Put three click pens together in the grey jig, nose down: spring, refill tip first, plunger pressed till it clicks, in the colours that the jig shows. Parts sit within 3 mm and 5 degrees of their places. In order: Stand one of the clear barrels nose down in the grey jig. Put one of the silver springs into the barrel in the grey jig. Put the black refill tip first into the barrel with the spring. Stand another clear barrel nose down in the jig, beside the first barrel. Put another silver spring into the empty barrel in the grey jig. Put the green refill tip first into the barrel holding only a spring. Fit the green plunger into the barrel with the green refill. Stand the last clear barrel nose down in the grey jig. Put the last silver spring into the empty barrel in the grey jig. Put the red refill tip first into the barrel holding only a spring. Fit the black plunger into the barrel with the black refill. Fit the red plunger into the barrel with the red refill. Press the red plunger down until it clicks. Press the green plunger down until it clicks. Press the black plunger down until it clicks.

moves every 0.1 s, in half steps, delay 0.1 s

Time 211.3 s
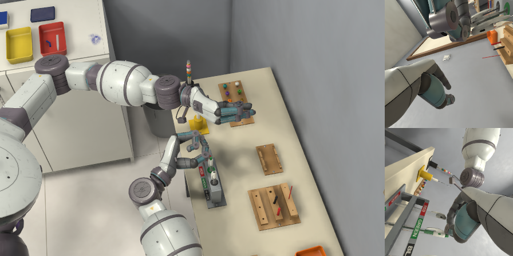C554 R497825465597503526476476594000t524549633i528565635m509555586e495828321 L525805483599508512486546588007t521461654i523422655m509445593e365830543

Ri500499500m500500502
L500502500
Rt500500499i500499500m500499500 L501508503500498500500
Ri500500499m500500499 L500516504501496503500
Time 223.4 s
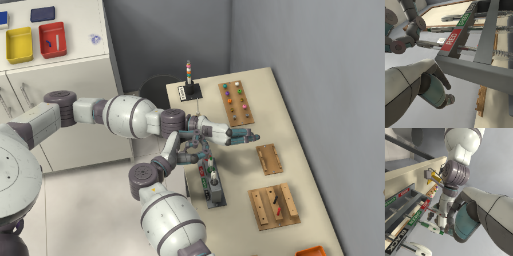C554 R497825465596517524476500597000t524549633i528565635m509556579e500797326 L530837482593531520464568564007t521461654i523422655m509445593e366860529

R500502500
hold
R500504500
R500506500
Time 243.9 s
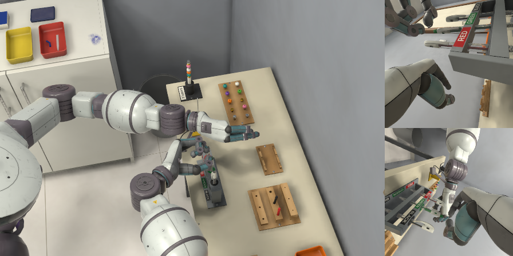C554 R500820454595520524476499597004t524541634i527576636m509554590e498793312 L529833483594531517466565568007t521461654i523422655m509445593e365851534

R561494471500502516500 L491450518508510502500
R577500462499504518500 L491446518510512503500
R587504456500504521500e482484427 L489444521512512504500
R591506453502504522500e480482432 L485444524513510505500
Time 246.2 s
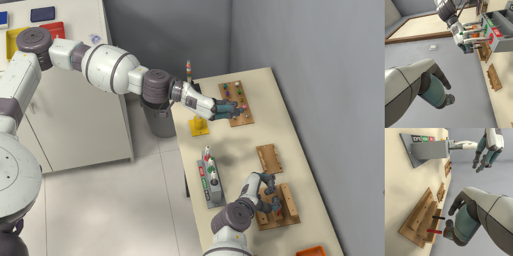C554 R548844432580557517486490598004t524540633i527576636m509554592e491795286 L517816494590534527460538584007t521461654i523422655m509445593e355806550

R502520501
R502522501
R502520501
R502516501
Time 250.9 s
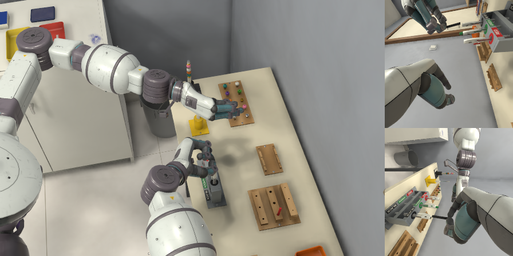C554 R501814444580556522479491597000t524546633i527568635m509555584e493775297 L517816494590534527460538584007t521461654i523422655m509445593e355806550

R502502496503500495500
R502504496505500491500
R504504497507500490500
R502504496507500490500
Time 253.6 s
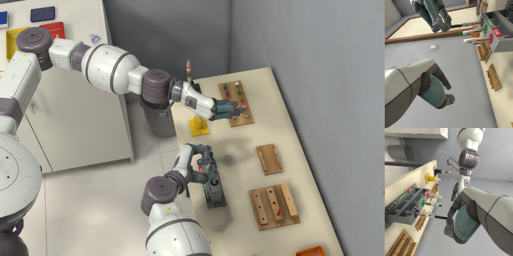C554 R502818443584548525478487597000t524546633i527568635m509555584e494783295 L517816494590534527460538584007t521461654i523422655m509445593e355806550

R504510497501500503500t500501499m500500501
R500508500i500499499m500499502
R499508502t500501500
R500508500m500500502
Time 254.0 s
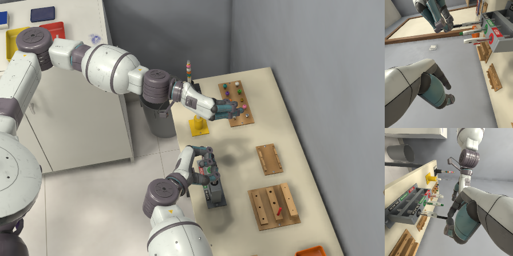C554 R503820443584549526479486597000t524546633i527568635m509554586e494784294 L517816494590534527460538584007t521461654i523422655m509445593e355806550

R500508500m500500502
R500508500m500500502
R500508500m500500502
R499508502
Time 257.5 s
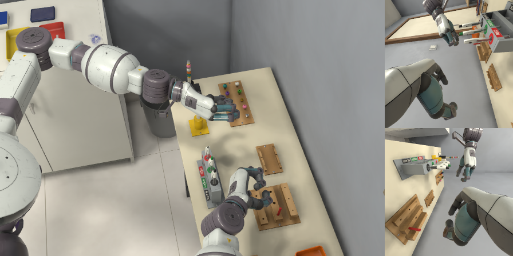C554 R540825425579555527475488596005t524540633i527576636m509554593e485779275 L517816494590534527460538584032t523482645i525414635m509445593e355806550

R534580491497498501500 Lt500491495i500503500
R521574500 Lt500491498
R510554503
R504536500
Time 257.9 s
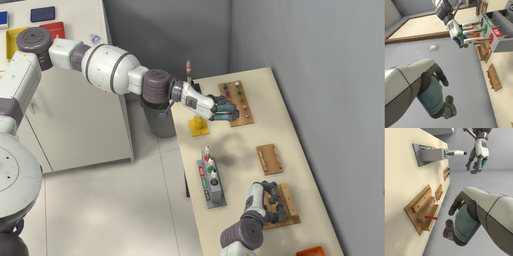C554 R549841423578557527474490596005t524540633i527576636m509554593e486788276 L517816494590534527460538584016t524468633i526419635m509445593e355806550

R503516499
Lt500499500
hold
Lt500498500
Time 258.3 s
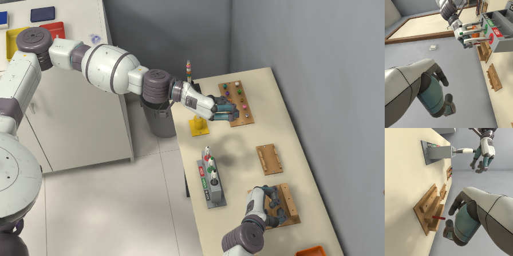C554 R550844422578556527474490596005t524540633i527576636m509554593e486790276 L517816494590534527460538584013t524466633i526419635m509445593e355806550

Lt500501500i500502500
Lt501498499i501504499m500500497
Lt501500500i500501500m500501500
Lt500499500i500499500m500500501
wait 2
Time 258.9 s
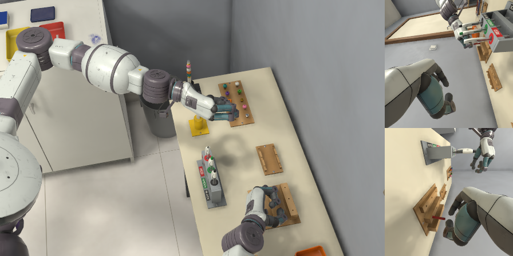C554 R549844422578556527474490596005t524540633i527576636m509554593e486790276 L517816494590534527460538584011t524464633i526420635m509446593e355806550

R500506500
R502512501
R502520501
R503522499
R501522498
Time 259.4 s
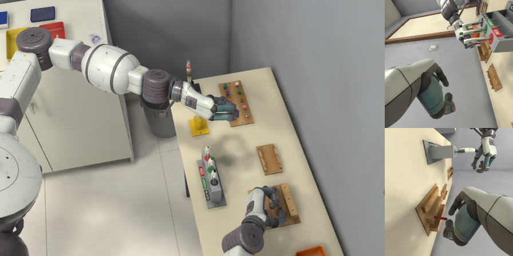C554 R550847423578556527474490596005t524540633i527576636m509554593e487792277 L517816494590534527460538584011t524464633i526420635m509445593e355806550

R500516500
hold
R500502500
hold
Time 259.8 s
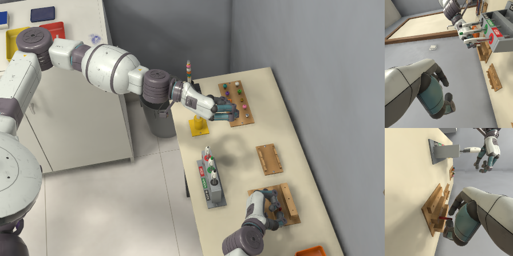C554 R550849423578556527474490596005t524540633i527576636m509554593e487794277 L517816494590534527460538584011t524464633i526420635m509445593e355806550

R500500500499500502500
hold
hold
Rt500503500i500498500
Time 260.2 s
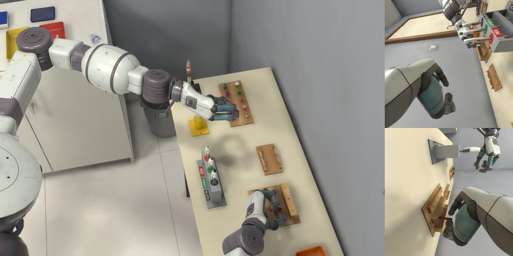C554 R550850423578557527474490596005t524540633i527576636m509554593e487793277 L517816494590534527460538584011t524464633i526420635m509445593e355806550

Rt500506500i501495500
hold
Rt500504500i501495500
Rt500503500i500495500
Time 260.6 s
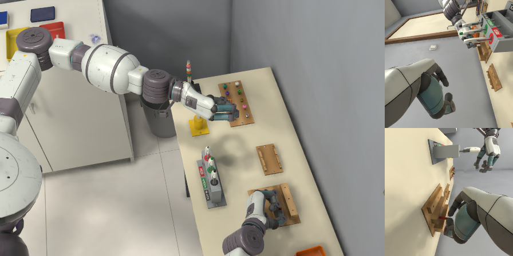C554 R550849423578557527474490596000t524546633i527572636m509554593e487793277 L517816494590534527460538584011t524464633i526420635m509445593e355806550

Rt500503500i500495500
Rt500499500i500498500
Rt500501498i500498498
Rt501503497i501497497m500500497
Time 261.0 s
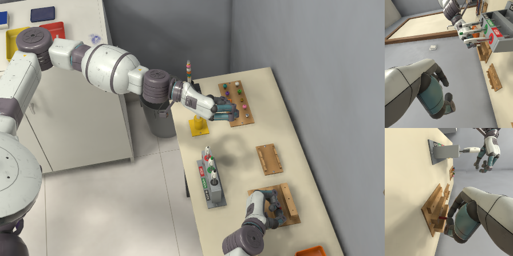C554 R550849422578557527474490596000t524546633i527569636m509554593e487793277 L517816494590534527460538584011t524464633i526420635m509445593e355806550

Rt501505497i501495497m500499496
Rt501504498i501496498
Rt500502500i500498499m500500496
Rm500500496
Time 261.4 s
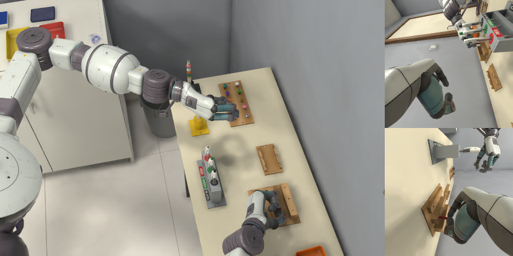C554 R550849423578557527474490596000t524546633i527569635m509553588e487793277 L517816494590534527460538584011t524464633i526420635m509445593e355806550

Rm500500496
Rt500502499m500500496
R498494499m500501497
R498484499m500501499
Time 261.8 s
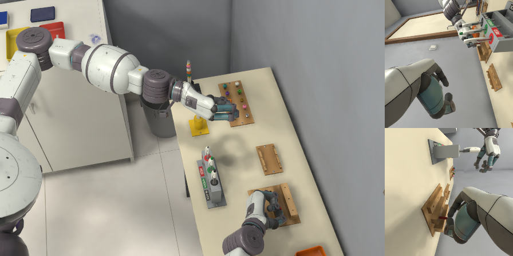C554 R550849423578557527474490596000t524546633i527569635m509554583e487793277 L517816494590534527460538584011t524464633i526420635m509445593e355806550

R498470499e498474499
R499454502e498460499
R499434502e497448501
R499418502500502500500e494432499
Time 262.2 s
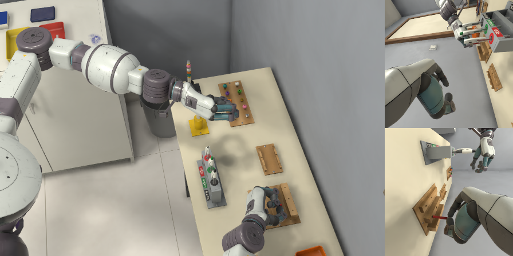C554 R549840423578557527474490596000t524546633i527569635m509555583e486786277 L517816494590534527460538584011t524464633i526420635m509445593e355806550

R497402501
R492394507m500500501
R473406522502502501500
R454418539
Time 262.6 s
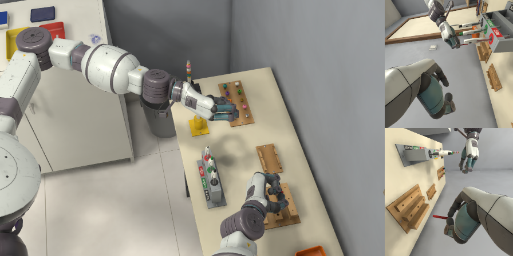C554 R547820424578556527475489596000t524546633i527569635m509555584e485772277 L517816494590534527461538584011t524464633i526420635m509445593e355806550

R436446552500502500500e510474532
R426464562e517482545
R417482569500502500500e523496551
R415488570e526506557
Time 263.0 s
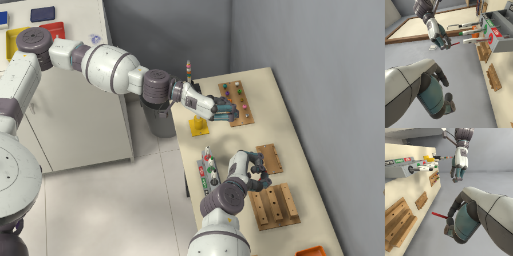C554 R533812436578557526476489596000t524547633i527568635m509555584e488768285 L517816494590534527460538584011t524464633i526420635m509445593e355806550

R416492568503502499500e526506562
R417492567e524500570
R416492568e522494578
R416490568500502500500e521490579
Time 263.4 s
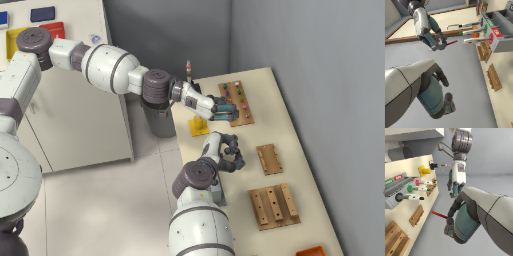C554 R516810450579556526477488597000t524547633i527568635m509555584e493768299 L517816494590534527460538584011t524464633i526420635m509445593e355806550

R419492566e518492585
R425494560e514494585
R438508548501500498500e511502572
R455520537e510508553
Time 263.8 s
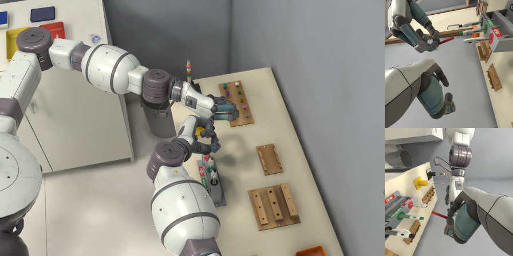C554 R502809461579556525478488597000t524547633i527568635m509555584e495767312 L517816494590534527460538584011t524464633i526420635m509445593e355806550

R476528519
R492528507502500501500
hold
hold
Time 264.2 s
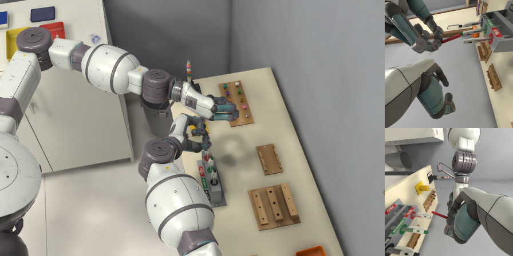C554 R497814465579556525479487597000t524547633i527568635m509555584e497769320 L517816494590534527460538584011t524464633i526420635m509445593e355806550

hold
R500500500
hold
hold
hold
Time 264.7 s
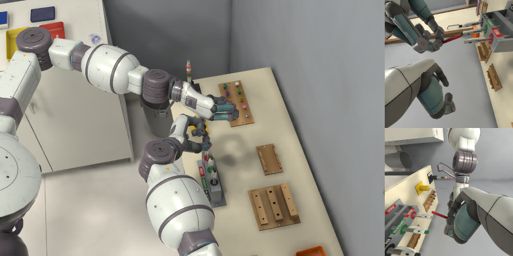C554 R497814465579556525479487597000t524547633i527568635m509555584e497770319 L517816494590534527460538584011t524464633i526420635m509445593e355806550

hold
R500500500498502495500
R500500500498502490500
R497500501499500486500
R497500501498500483500
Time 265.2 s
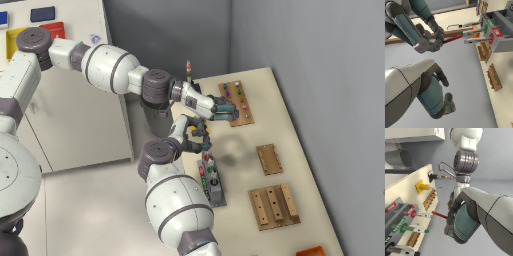C554 R498814465581553524479488597000t524547633i527568635m509555584e497770320 L517816494590534527460538584011t524464633i526420635m509445593e355806550

R499500502499500481500
R499500502499500481500e501496512
R499502502499500481500
R499500502497500480500
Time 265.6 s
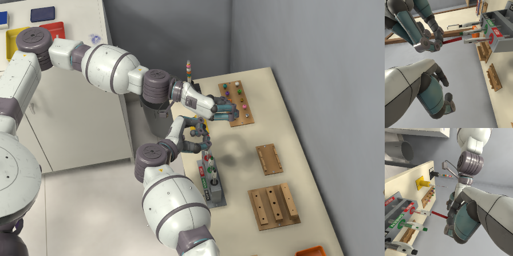C554 R498813465588542524477492597000t524547633i527568635m509555584e497770323 L517816494590534527460538584011t524464633i526420635m509445593e355806550

R499500502497500480500
R500500500498500483500
R500502500499500486500
R499500502499500488500
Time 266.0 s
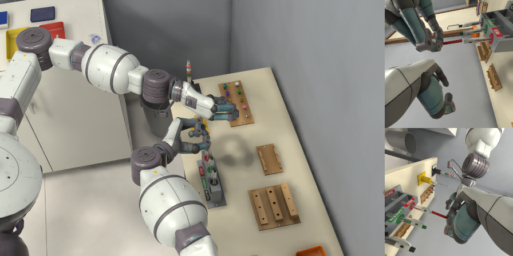C554 R498813465592531523477497597000t524547633i527568635m509555584e498771326 L517816494590534527460538584011t524464633i526420635m509445593e355806550

R499500502500500491500
hold
hold
hold
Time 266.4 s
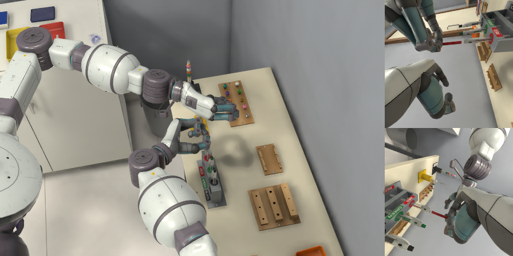C554 R498813466594526523477498597000t524547633i527568635m509555584e498771326 L517816494590534527460538584011t524464633i526420635m509445593e355806550

hold
R501504498501500503500
R502506496
R502510496501500503500
R501512498
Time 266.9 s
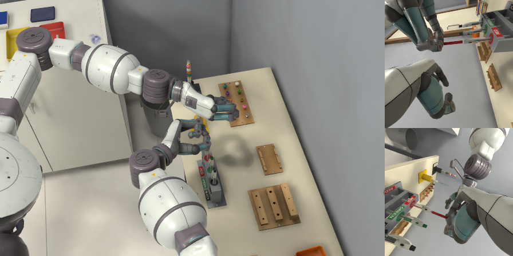C554 R498814465593527523477497597000t524547633i527568635m509555584e498772326 L517816494590534527460538584011t524464633i526420635m509445593e355806550

R502514501e501506503
R502512501e500504504
R503510499e500500500
R501508498e501506498
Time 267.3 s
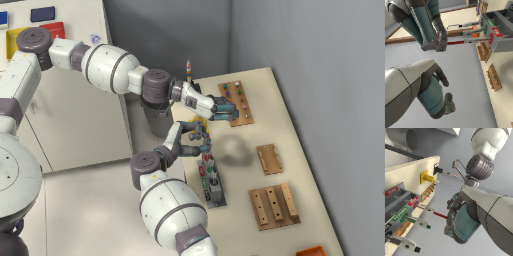C554 R498816465593527523477497597000t524547633i527568635m509555584e498773326 L517816494590534527460538584011t524464633i526420635m509445593e355806550

R501506498e501506498
R500506500e501506503
R502508501e500504500
R500508500
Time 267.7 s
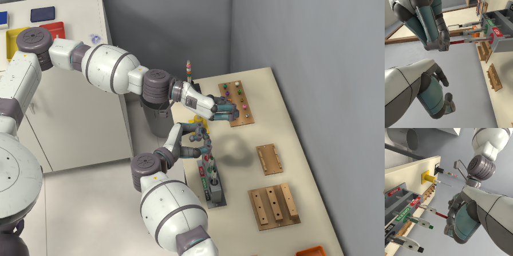C554 R498818465593528523477497597000t524547633i527568635m509555584e499775326 L517817494590535527460538584011t524464633i526420635m509445593e355806550

R500504500
R496514498
R499508502
hold
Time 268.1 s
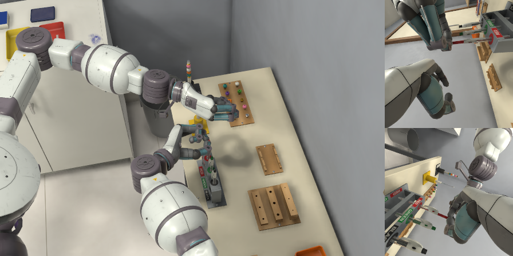C554 R498819465593527523477497597000t524547633i527568635m509555584e499776326 L517816494590534527460538584011t524464633i526420635m509445593e355805550

hold
hold
R500500500
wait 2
L491502500498504499500
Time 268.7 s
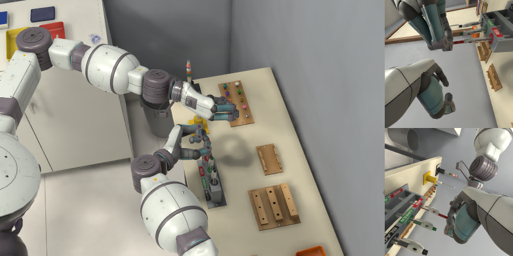C554 R498820465593527523477497597000t524547633i527568635m509555584e499776326 L517816494590534527460538584011t524464633i526420635m509445593e355805550

L476506498494510499500
L454512498487522495500
L437518496481532492500
L423524495477538492500
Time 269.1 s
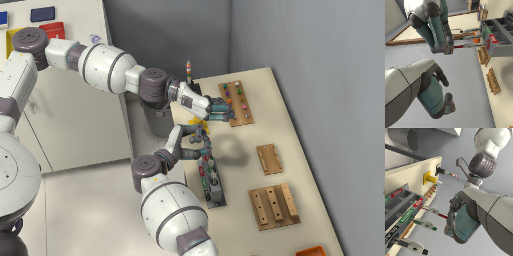C554 R498820465593527523477497597000t524547633i527568635m509555584e499776326 L511817493593534516470544585011t524464633i526420635m509445593e346808550

L419526495475540491500
L417526494475542491500
L418528492476544489500
L420528489478544490500
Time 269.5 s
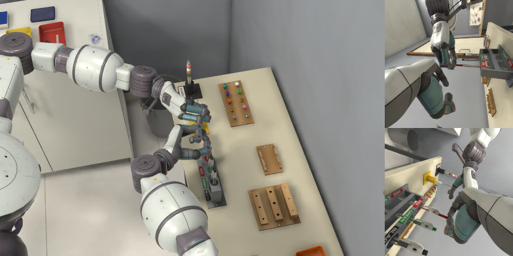C554 R498820465593527523476497597000t524547633i527568635m509555584e499776326 L496822490595529488493557582011t524464633i526420635m509445593e336810549

L426530485482542488500
L449530477497534485500
L478532465514526483500
L503528461526514482500
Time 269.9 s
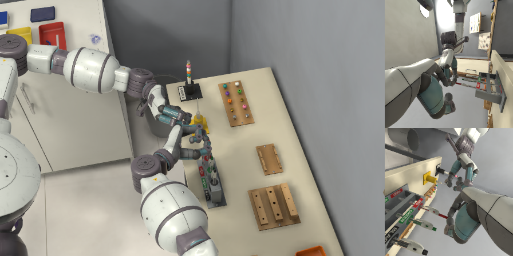C554 R498820465593527523477497597000t524547633i527568635m509555584e499776326 L481828485589518459522563575011t524464633i526420635m509445593e333813549

L516522461527506483500
L520516463529502484500
L519516465532502483500e529498502
L520518467532502483500
